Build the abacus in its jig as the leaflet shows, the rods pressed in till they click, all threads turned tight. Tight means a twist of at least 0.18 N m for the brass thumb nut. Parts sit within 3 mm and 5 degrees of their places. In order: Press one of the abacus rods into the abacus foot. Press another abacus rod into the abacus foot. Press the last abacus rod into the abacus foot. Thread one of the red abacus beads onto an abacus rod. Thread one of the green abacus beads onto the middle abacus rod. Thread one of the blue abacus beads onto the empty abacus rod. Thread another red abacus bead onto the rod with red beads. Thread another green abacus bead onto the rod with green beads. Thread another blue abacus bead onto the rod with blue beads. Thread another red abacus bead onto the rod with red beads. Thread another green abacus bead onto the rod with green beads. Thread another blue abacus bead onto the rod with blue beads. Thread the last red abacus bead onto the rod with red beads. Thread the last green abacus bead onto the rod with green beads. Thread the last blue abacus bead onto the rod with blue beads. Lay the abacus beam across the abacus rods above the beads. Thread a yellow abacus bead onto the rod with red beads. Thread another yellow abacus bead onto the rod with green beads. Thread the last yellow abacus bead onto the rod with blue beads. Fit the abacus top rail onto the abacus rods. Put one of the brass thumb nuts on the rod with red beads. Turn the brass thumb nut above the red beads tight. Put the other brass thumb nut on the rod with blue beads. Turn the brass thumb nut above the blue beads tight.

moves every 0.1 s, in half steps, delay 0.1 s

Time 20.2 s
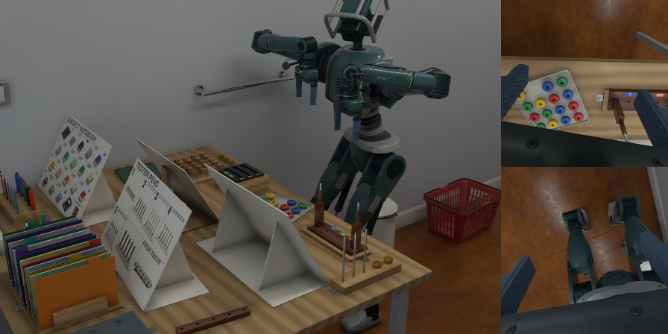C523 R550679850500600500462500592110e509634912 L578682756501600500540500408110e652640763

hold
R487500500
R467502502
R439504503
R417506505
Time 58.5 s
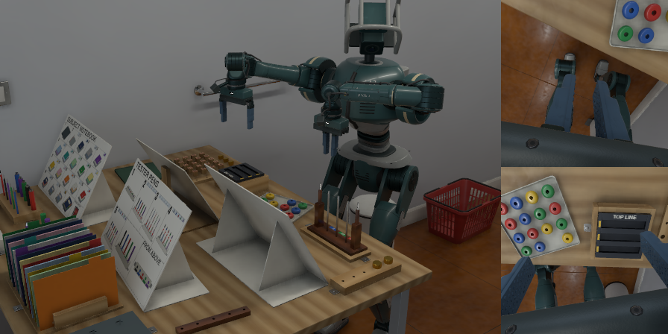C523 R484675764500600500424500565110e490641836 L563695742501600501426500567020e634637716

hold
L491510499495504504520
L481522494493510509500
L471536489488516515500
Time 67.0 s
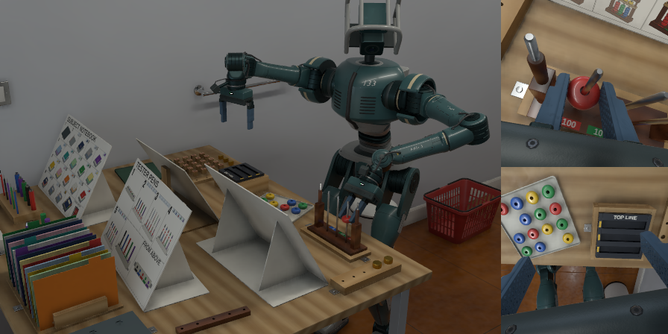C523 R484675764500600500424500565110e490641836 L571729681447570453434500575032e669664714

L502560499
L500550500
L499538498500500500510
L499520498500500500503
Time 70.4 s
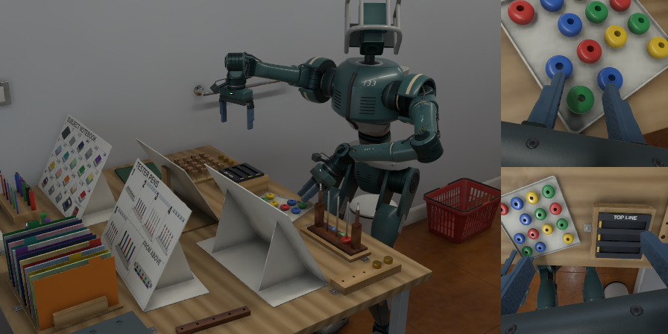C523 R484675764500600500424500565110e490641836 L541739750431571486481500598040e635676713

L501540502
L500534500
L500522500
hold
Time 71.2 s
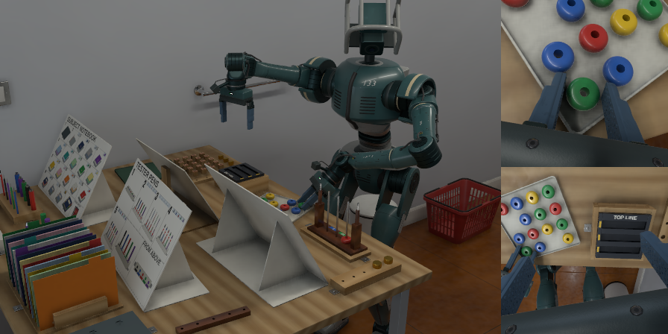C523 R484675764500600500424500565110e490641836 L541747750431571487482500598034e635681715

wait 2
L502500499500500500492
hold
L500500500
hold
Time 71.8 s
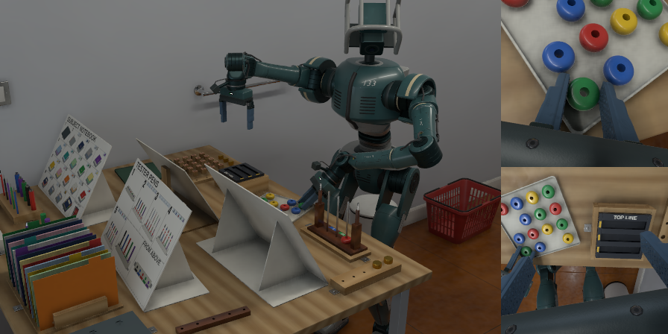C523 R484675764500600500424500566110e490641836 L541747750431571487482500598032e635680714

L500496500
L500476500
L503450497500498500500
L514428480500494500500
L528416460500490500500
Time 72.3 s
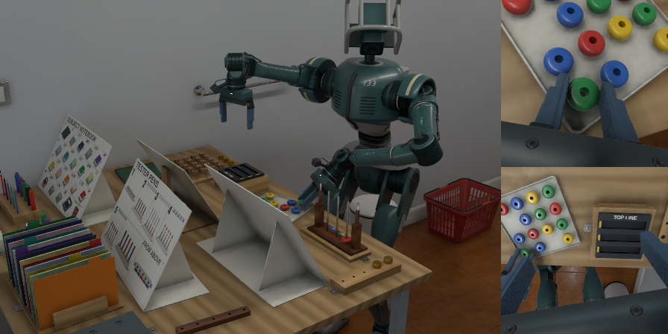C523 R484675764500600500424500566110e490641836 L541742750431571487482500598032e635677714

L541416443500488500500
L546422432500486500500
L549428425500484500500
L549430418500482500500
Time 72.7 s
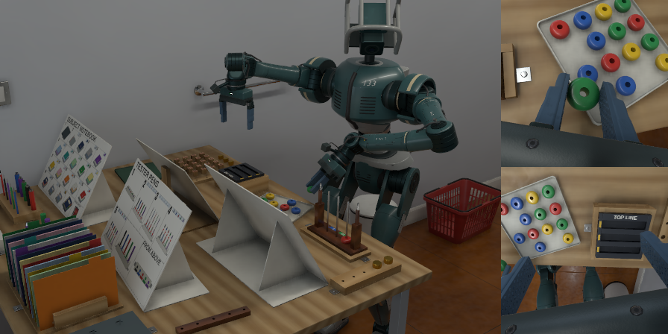C523 R484675764500600500424500565110e490641836 L550723737432571480472500596032e652663711

L546436415500482500500
L544442410500480500500
L538452401500480500500
L532462395500480500500
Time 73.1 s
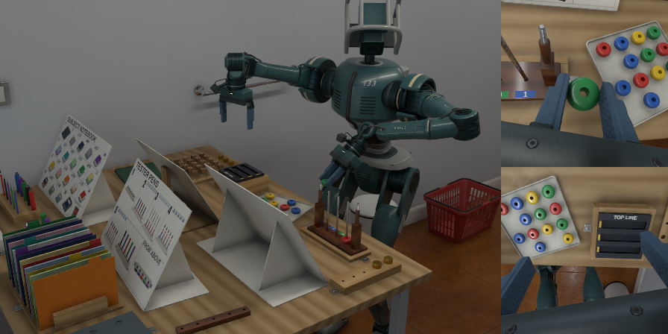C523 R484675764500600500424500565110e490641836 L559711722435571472461500592032e664657713

L522472390500480500500
L512480393500480500500
L505486409500484500500
L502490431500488500500
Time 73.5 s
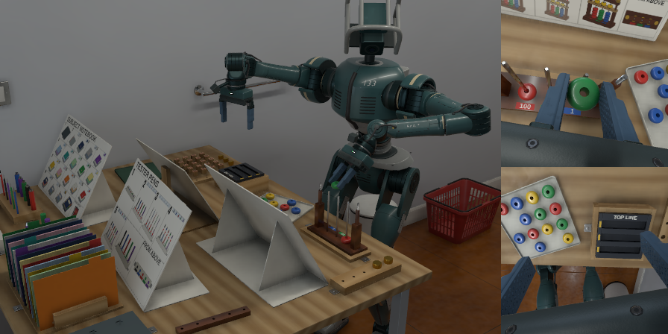C523 R484675764500600500424500566110e490641836 L564705699439571464448500586032e671654715

L501494461
L502498487
hold
hold
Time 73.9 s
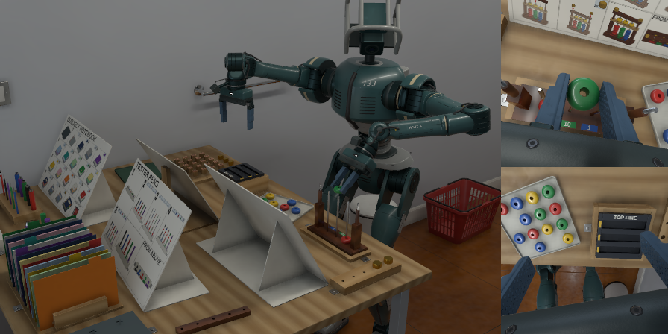C523 R484675764500600500424500566110e490641836 L564704690441571461444500583032e671654715

L500502500500498500500
hold
L498504501
L498512501
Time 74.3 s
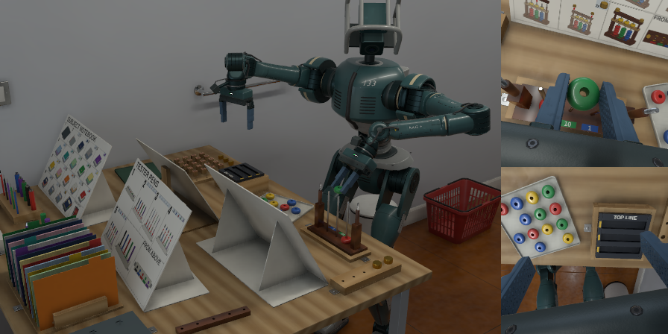C523 R484675764500600500424500566110e490641836 L564704690442571460443500582032e671654715

L499520498
L499522498e493502498
L500522500e497500499
L500524500
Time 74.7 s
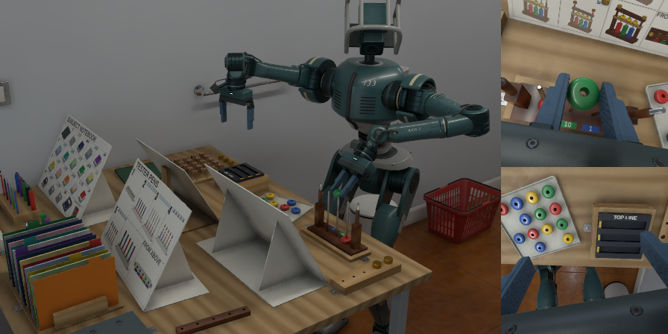C523 R484675764500600500424500565110e490641836 L564707690442571460443500582032e670655715

L500534500
L500548500
L499562498
L501570497
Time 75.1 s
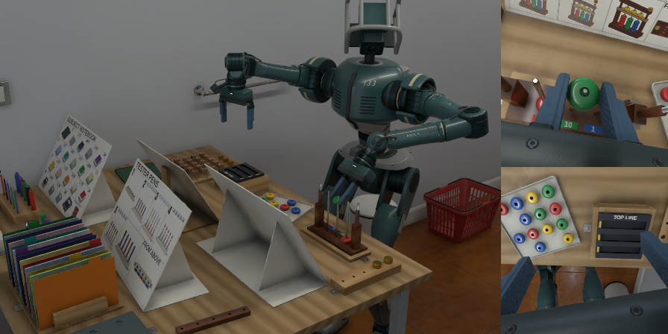C523 R484675764500600500424500565110e490641836 L564716690442571460443500582032e668659714

L500572500
L499574498
L500570500
L500562500
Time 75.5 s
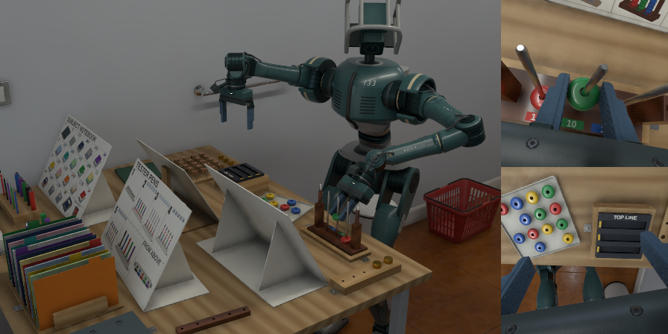C523 R484675764500600500424500566110e490641836 L564731690442571460443500582032e666665713

L499552498
L499542498
L499528498500500500510
L500514500500500500503
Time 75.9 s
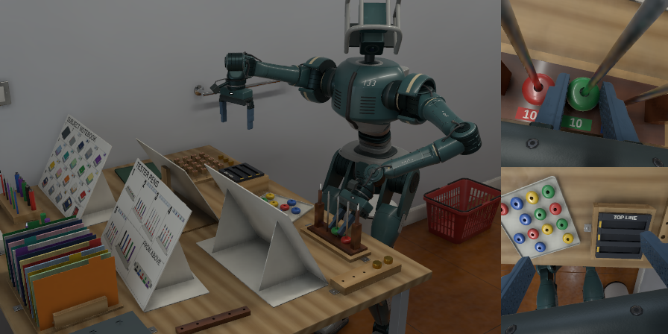C523 R484675764500600500424500565110e490641836 L564740690442571460443500582032e664669713

hold
L503502497499498498500
hold
hold
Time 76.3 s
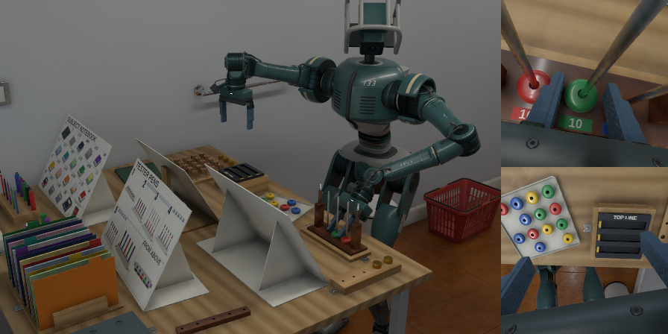C523 R484675764500600500424500566110e490641836 L564742690441571460444500583041e664670713

hold
hold
hold
L515490512
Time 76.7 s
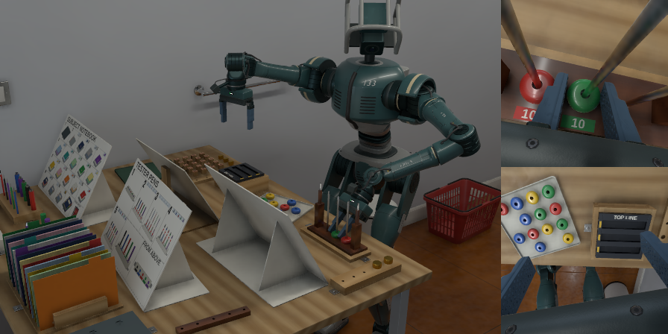C523 R484675764500600500424500565110e490641836 L564742690442571460443500582035e664670713

L530480525
L538468546500504500500
L531458563498508501500
L507454576500514500500
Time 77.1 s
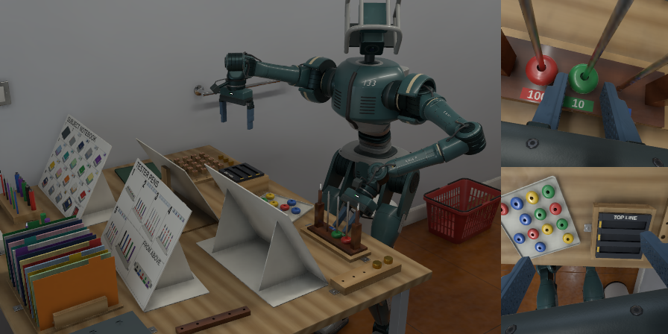C523 R484675764500600500424500565110e490641836 L570738696441571461444500583035e672668715

L477454583500518500505
L452462585500520500500e463482486
L442472587500522500500e443486483
L434486582500522500500e430498483
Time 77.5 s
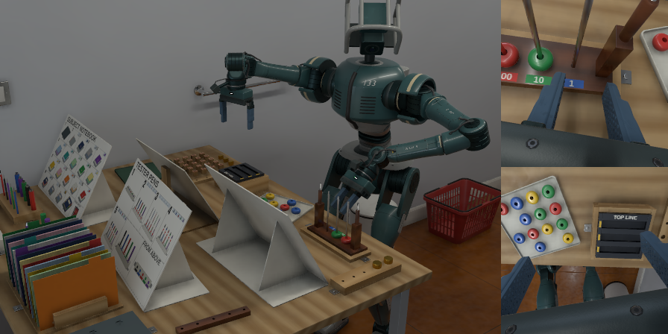C523 R484675764500600500424500565110e490641836 L566729711437571467454500589040e670666714

L428500577502522499500e421512486
L424516570502520499500e411516490
L423530564500518500500e407522496
L424538560500518500500e411532502
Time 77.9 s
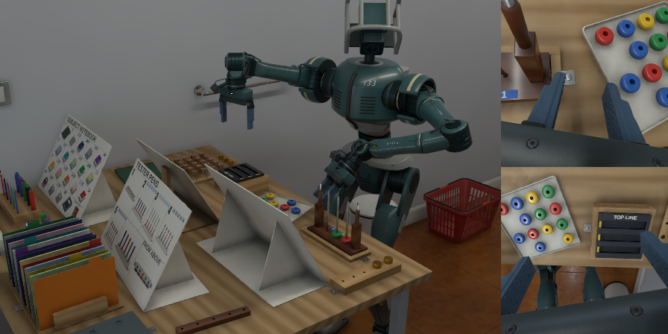C523 R484675764500600500424500565110e490641836 L549730729433571478469500595040e649668711

L431542555500518500500e422532507
L444536544500514500500
L459526532500510500500
L478514516
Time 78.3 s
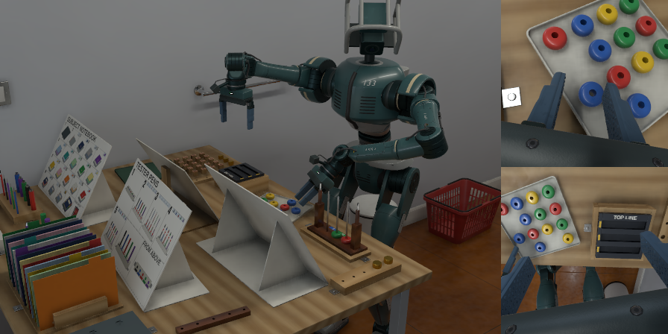C523 R484675764500600500424500565110e490641836 L537737739431571485479500598040e637672713

L494504506501502502500
hold
hold
L502518499
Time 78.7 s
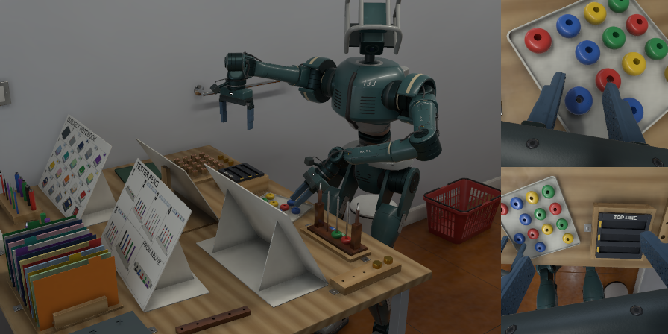C523 R484675764500600500424500565110e490641836 L534739741430571487481500598040e634674713

L504534499
L504540499
L499534498
L500520500
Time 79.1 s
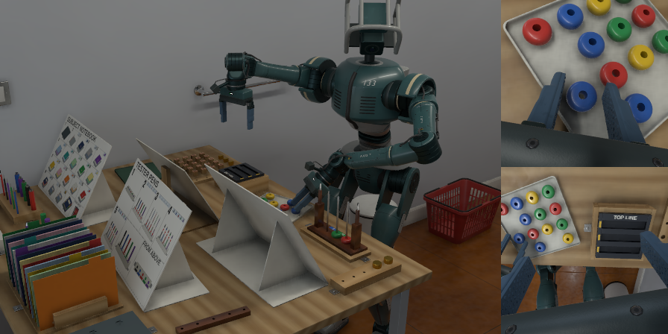C523 R484675764500600500424500565110e490641836 L535744741431571487481500598040e634677714

L500508500
hold
L500500500500500500485
hold
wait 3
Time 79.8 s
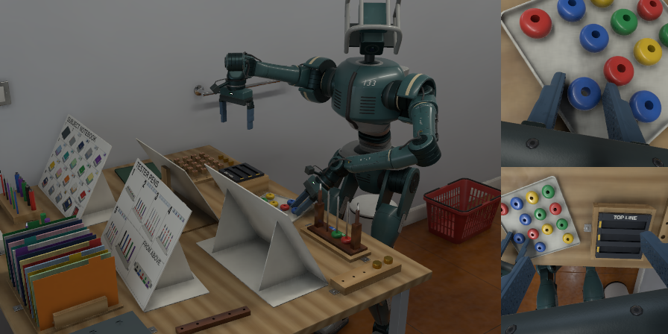C523 R484675764500600500424500566110e490641836 L535747741430571487482500598040e634679714

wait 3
L500500500500500500492
hold
hold
L500476500
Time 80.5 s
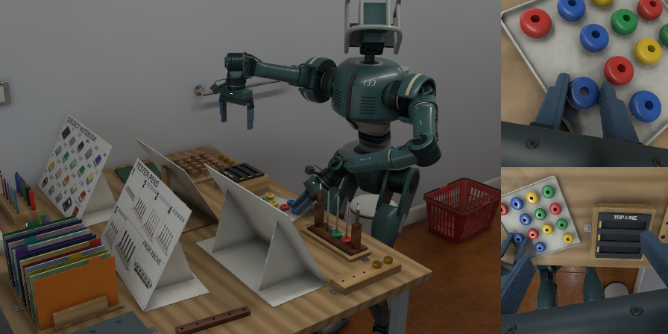C523 R484675764500600500424500565110e490641836 L535747741430571487482500598032e634679714

L504450499
L520426486500498500500
L540418470499494498500
L559418457500492500500
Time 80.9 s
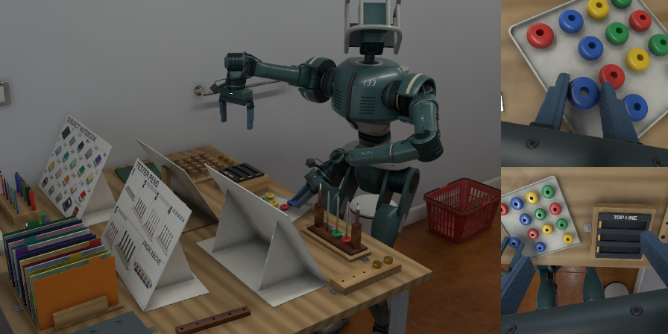C523 R484675764500600500424500565110e490641836 L537736739431571486480500598032e639670712

L567422450500490500500
L571428442500488500500
L567432439500486500500
L561434429500484500500
